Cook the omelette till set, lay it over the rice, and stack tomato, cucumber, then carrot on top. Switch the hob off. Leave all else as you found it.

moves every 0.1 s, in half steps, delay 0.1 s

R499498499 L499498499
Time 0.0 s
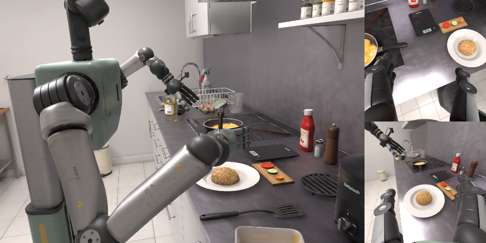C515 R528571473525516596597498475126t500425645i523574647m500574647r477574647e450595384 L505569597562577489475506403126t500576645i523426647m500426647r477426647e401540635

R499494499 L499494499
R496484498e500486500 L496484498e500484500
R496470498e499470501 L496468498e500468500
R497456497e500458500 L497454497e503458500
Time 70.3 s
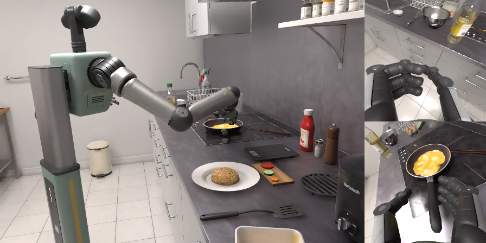C515 R552597632501555584596524483056t500462645i523536647m500536646r477536647e494569529 L383591759567553551560501420000t500500645i523489609m500489608r477489609e293588671

hold
hold
hold
hold
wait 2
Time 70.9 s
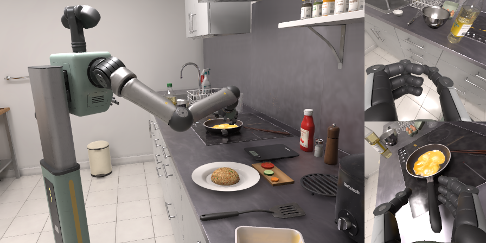C515 R552597632501555584596524483056t500462645i523536647m500536646r477536647e494569529 L383591759567553551560501420000t500500645i523489609m500489608r477489609e293588671

hold
hold
hold
hold
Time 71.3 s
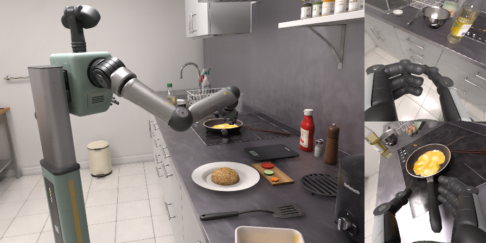C515 R552597632501555584596524483056t500462645i523536647m500536646r477536647e494569529 L383591759567553551560501420000t500500645i523489609m500489608r477489609e293588671

hold
hold
hold
hold
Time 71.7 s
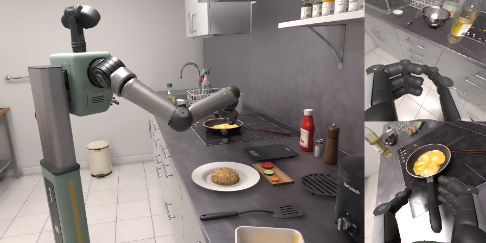C515 R552597632501555584596524483056t500462645i523536647m500536646r477536647e494569529 L383591759567553551560501420000t500500645i523489609m500489608r477489609e293588671

hold
hold
hold
hold
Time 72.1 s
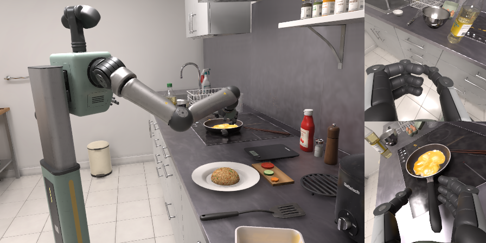C515 R552597632501555584596524483056t500462645i523536647m500536646r477536647e494569529 L383591759567553551560501420000t500500645i523489609m500489608r477489609e293588671

hold
hold
hold
hold
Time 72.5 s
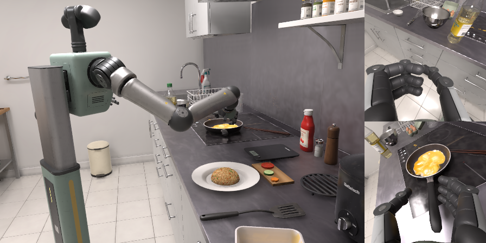C515 R552597632501555584596524483056t500462645i523536647m500536646r477536647e494569529 L383591759567553551560501420000t500500645i523489609m500489608r477489609e293588671

hold
hold
hold
hold
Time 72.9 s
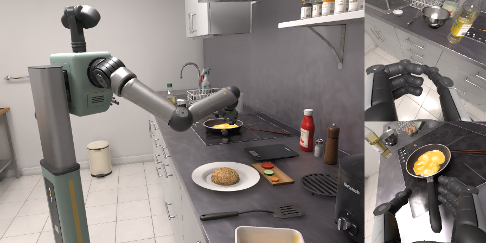C515 R552597632501555584596524483056t500462645i523536647m500536646r477536647e494569529 L383591759567553551560501420000t500500645i523489609m500489608r477489609e293588671

hold
hold
hold
hold
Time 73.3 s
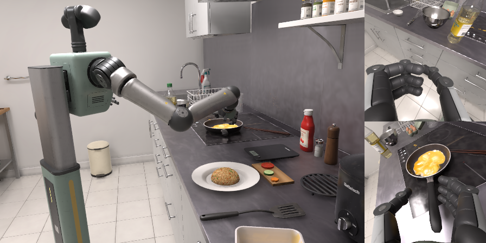C515 R552597632501555584596524483056t500462645i523536647m500536646r477536647e494569529 L383591759567553551560501420000t500500645i523489609m500489608r477489609e293588671

hold
hold
hold
hold
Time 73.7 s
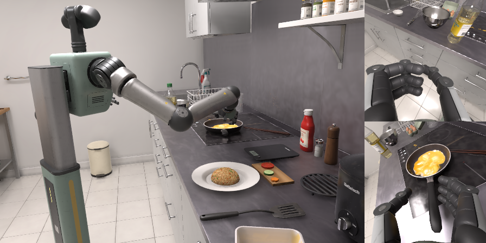C515 R552597632501555584596524483056t500462645i523536647m500536646r477536647e494569529 L383591759567553551560501420000t500500645i523489609m500489608r477489609e293588671

hold
hold
hold
hold
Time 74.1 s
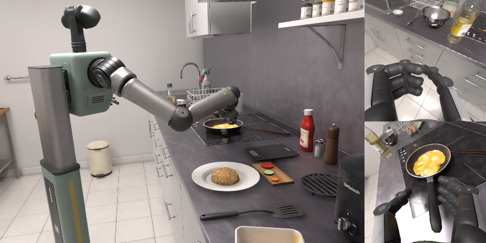C515 R552597632501555584596524483056t500462645i523536647m500536646r477536647e494569529 L383591759567553551560501420000t500500645i523489609m500489608r477489609e293588671

hold
hold
hold
hold
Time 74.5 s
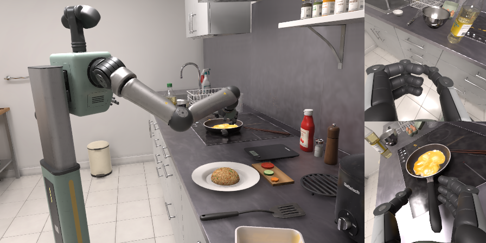C515 R552597632501555584596524483056t500462645i523536647m500536646r477536647e494569529 L383591759567553551560501420000t500500645i523489609m500489608r477489609e293588671

hold
hold
hold
hold
